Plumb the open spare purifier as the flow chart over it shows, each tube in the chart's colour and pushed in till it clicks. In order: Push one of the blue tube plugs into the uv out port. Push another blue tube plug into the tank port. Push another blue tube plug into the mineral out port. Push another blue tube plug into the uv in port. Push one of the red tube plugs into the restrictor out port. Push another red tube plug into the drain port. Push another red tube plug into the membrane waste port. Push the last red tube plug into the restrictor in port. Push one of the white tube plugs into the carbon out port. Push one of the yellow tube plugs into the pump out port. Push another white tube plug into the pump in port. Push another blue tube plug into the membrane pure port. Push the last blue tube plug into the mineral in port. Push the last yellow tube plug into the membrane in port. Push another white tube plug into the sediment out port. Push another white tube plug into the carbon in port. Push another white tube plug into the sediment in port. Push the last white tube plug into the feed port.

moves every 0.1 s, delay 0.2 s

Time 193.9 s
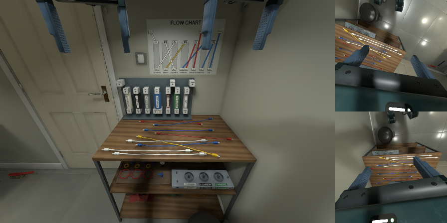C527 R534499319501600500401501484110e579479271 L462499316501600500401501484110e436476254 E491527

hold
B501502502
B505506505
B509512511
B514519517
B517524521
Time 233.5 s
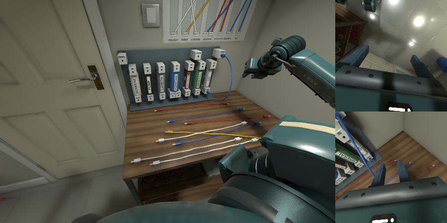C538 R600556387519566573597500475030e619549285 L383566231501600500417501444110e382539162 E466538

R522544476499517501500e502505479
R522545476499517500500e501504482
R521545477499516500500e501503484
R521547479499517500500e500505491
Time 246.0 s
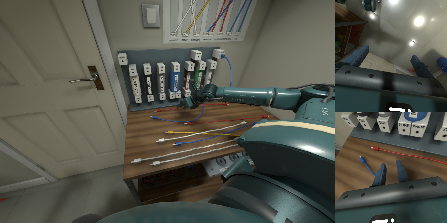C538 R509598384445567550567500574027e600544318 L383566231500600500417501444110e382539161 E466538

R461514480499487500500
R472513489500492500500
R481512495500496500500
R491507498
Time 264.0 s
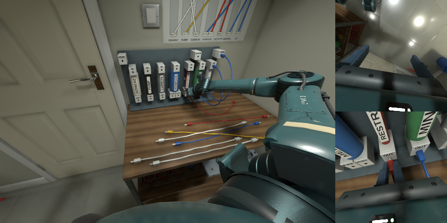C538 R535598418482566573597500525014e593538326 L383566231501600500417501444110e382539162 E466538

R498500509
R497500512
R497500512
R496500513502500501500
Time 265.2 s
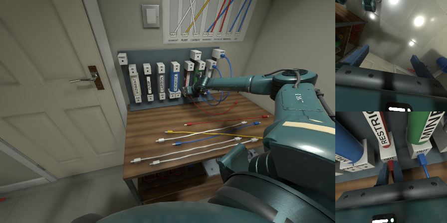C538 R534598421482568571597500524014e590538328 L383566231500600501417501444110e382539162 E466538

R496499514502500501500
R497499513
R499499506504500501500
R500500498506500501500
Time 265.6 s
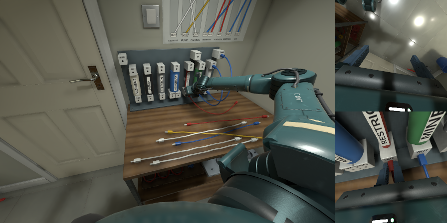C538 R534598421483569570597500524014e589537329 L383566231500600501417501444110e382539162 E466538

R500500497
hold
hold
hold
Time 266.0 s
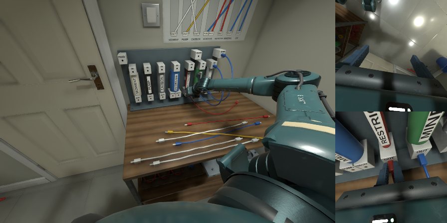C538 R534598420482566573597500524014e592538326 L383566231501600500417501444110e382539161 E466538

R500500498500500501510
R500499498
R502494492
R504490485
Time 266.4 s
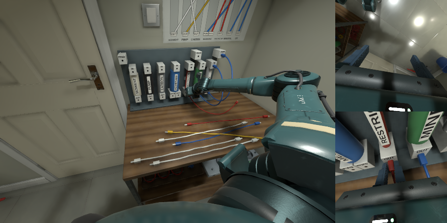C538 R534598420481566573597500524024e592538326 L383566231501600500417501444110e382539162 E466538

R507488474
R509489466
R511492459499500499500
R510496457
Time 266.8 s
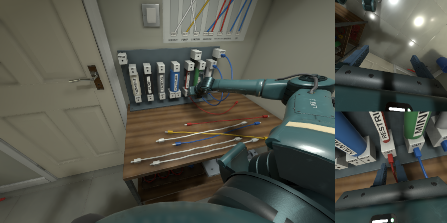C538 R537593409481566573597501524024e600541318 L383566231501600500417501444110e382539162 E466538

R509503460499500500500
R508509467498500500500
R505515481
R502516492
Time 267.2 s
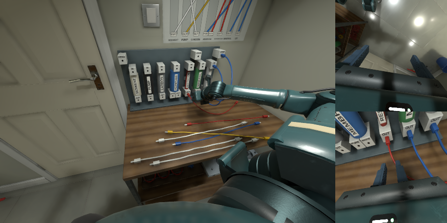C538 R541593394482566572597500524024e608545309 L383566231501600500417501444110e382539162 E466538

R500511498
hold
hold
hold
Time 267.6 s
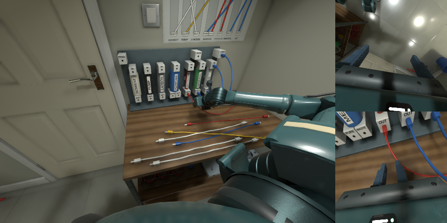C538 R541598391482567572597500524024e610546306 L383566231501600500417501444110e382539162 E466538

B499498505
B497492520
B494486538
B492481550
R501500500 B492481551
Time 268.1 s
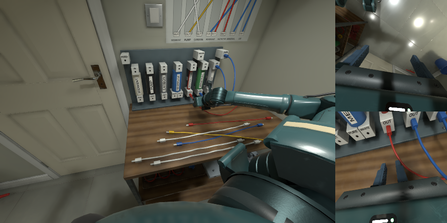C538 R541598391482568571597500524024e610546306 L383566231501600500417501444110e382539161 E466538

B494484542
B497491524
hold
hold
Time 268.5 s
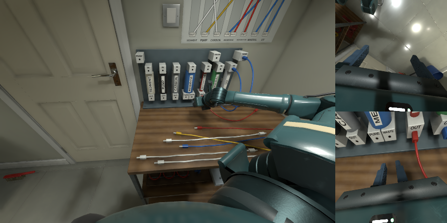C538 R541598391482568571597500524024e609546306 L383566231500600500417501444110e382539161 E466538

hold
hold
hold
R501500489500501500509
R503500477
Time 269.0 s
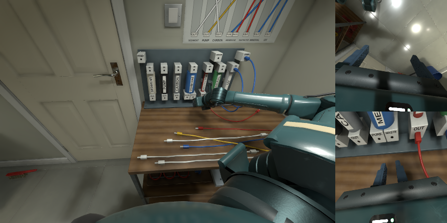C538 R542598391482568571597500524024e610546306 L383566231501600500417501444110e382539162 E466538

R507500467500503500500
R512502461500505500500
R524503462500507500500
R537504467500508500500e516514449
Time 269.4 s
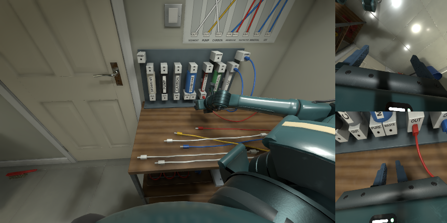C538 R543598382483568572598500522024e613548300 L383566231501600500417501444110e382539162 E466538

R546504473500507500500
R549504477500506500500
R551503478499506499500
R550501480500506499500
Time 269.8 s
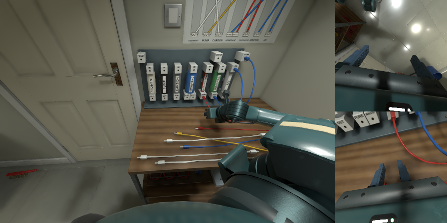C538 R557599368491567574599501512033e619553280 L383566231501600500417501444110e382539162 E466538

R551501482500506500500
R553501483500507500500e496490455
R554500488500507500500e495489465
R553500493500507500500
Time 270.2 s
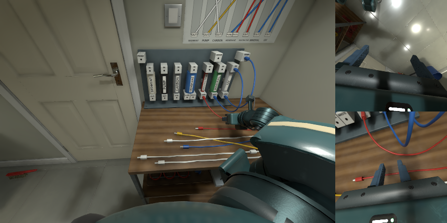C538 R579600359498567574600500503033e621551256 L383566231501600500417501444110e382539161 E466538

R555500497500507500500
R554500500500507500500
R554500505500507500500
R554501509500507500500
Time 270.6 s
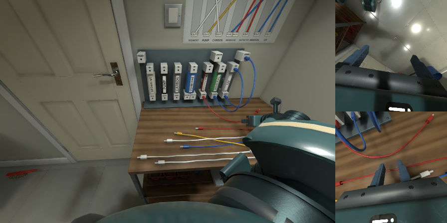C538 R605600356506567574600500491033e619543245 L383566231501600500417501444110e382539162 E466538

R552501514500506500500
R549501520500506499500
R538501530500506499500
R525501539500506500500
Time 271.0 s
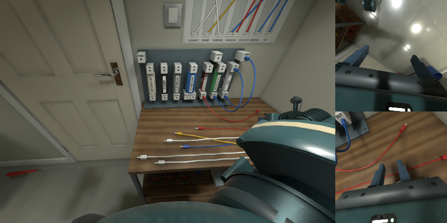C538 R626600359512568573599501483033e620538249 L383566231501600500417501444110e382539162 E466538

R511501547
R501501550500502500500
R496501548
R495501541
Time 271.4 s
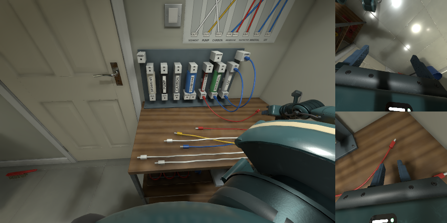C538 R638601378518568571597500476033e621539271 L383566231501600500417501444110e382539161 E466538

R496501532
R498501523
R499501512
hold
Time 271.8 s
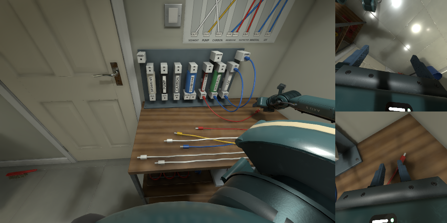C538 R636601393518568571597500475033e620541283 L383566231501600500417501444110e382539161 E466538

hold
hold
hold
R505503500500503500494
R509506499500506500500
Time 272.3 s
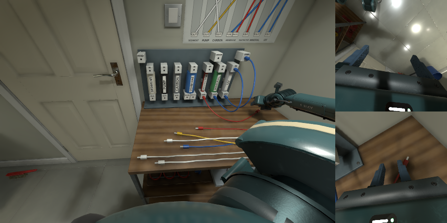C538 R636602396519568571597500475033e619541286 L383566231501600500417501444110e382539162 E466538

R510508500500510500500e499504505
R510508500500513500500e499505507
R509508500500515500500e498505509
R510508500500516500500e497505510 Le500500500
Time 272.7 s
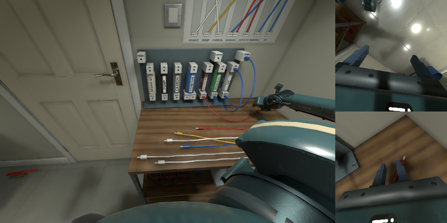C538 R639604396525568570594500467027e618541287 L383566231501600500417501444110e382539162 E466538

R509509500501516500500
R508509501501515500500
R508512501500512500500
R508514501500509500500
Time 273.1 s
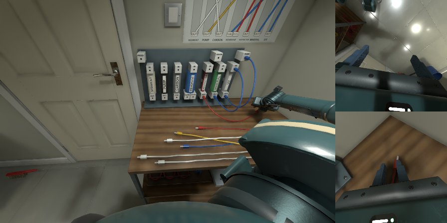C538 R643607396539567563585500447027e617543291 L383565231501600500417501444110e382539162 E466538

R507515501
R504513502
R502507501
hold
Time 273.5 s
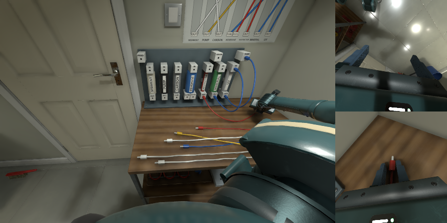C538 R647613396548567557577500436027e614544298 L383565231501600500417501444110e382539162 E466538

hold
R500501500500500500473
hold
hold
hold
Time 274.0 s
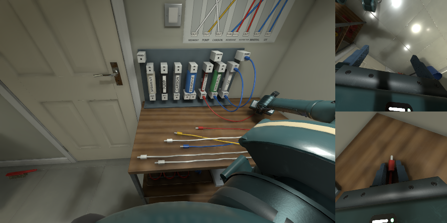C538 R647614396548567557576500435021e614544298 L383565231501600500417501444110e382539162 E466538

R499501501500500500500
hold
hold
R500494493
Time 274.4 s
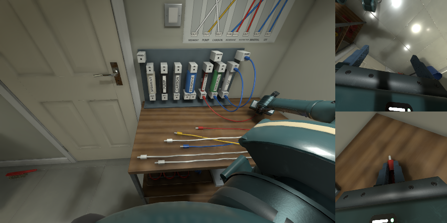C538 R647614396548567557576500435015e614544298 L383565231501600500417501444110e382539162 E466538

R503487483
R513481473500497500500
R518480469500494500500
R508475467500492500500
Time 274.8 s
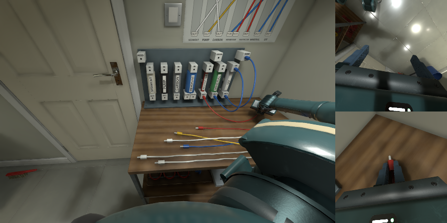C538 R648611392548567557577500436015e618543290 L383565231501600500417501444110e382539162 E466538

R491468467500491500500e508489450
R476463471500490500500e505489454
R467463476500490500500
R461464479499490500500
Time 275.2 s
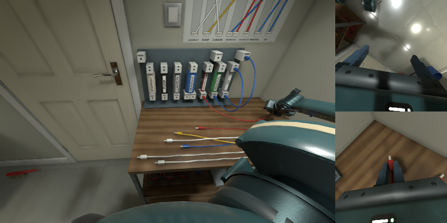C538 R650600379542567562583500444015e621539275 L383565231501600500417501444110e382539162 E466538

R459465480499490500500
R458465482500490501500
R458466483500490501500
R457467483500490500500
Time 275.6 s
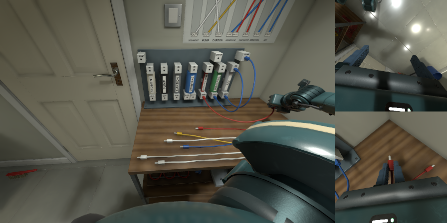C538 R632583368531567568591500458015e620532256 L383566231501600500417501444110e382539162 E466538

R456467484500490500500
R456467484499490501500e495492484
R456467485499490501500e496495487
R455466485500490501500e500511493
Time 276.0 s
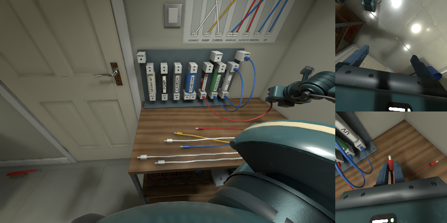C538 R616570362523566571595500470015e619528249 L383566231501600500417501444110e382539162 E466538

R455466486500490501500e505526502
R456467487500490501500e507532516
R456467488499490500500e509529526
R455465491499489500500e507512532
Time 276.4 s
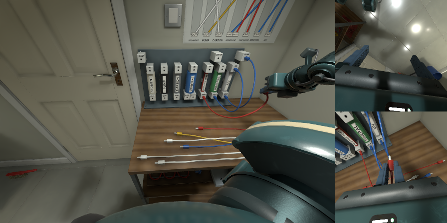C538 R597556355512567574599500484015e618532246 L383566231501600500417501444110e382539162 E466538

R455465496500489501500e505498535
R461472511500491501500e502485540
R470480528500492501500e499482545
R481491543499494501500
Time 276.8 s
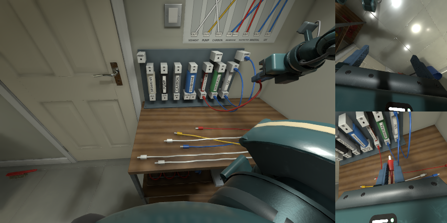C538 R579541351501567574600500500015e621538258 L383566231501600500417501444110e382539162 E466538

R491498552
R496502556
R497503558
R497504557
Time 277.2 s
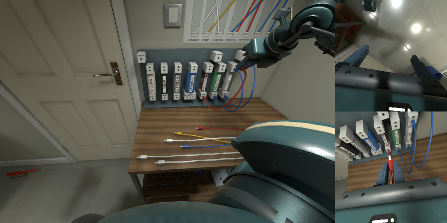C538 R570536367494568573600500508015e620531278 L383566231501600500417501444110e382539162 E466538

R497504555
R498503548
R498502541
R499500530
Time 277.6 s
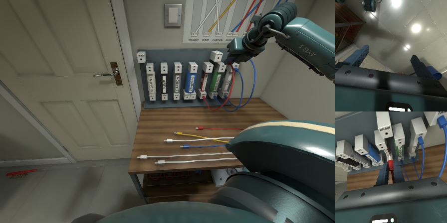C538 R568538394494568573600500508015e611535303 L383566231501600500417501444110e382539161 E466538

R499500521
R500500511
hold
R500499500
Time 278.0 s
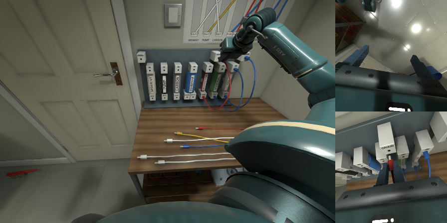C538 R567538406494568574600500508015e606540312 L383566231501600500417501444110e382539161 E466538

hold
hold
R500499502
R500498504501501500500
R500499506
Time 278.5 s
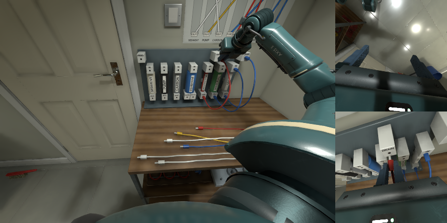C538 R567538406494567574600500508015e606540312 L383566231501600500417501444110e382539162 E466538

R500499507
R500500508
R499500509
hold
